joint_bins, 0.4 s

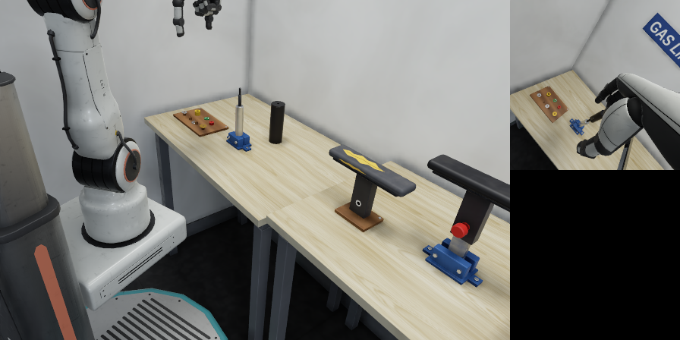R joints -22 -11 94 -36 75 4, 539 158 1155, 0 0 -100, 100 -1 0, 71, tips 22 2 177, 22 128 178, 9 62 105, -14 57 93, -30 55 85. Torso joints 381. Base. Camera -380 -668 1424, 71 46 -53, 56 -83 4

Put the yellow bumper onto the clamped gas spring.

115 153 137 117 96 178 84 128 139 127 128 115 121 128 128 128 128 128 128 128 128 128 128 128 128 128
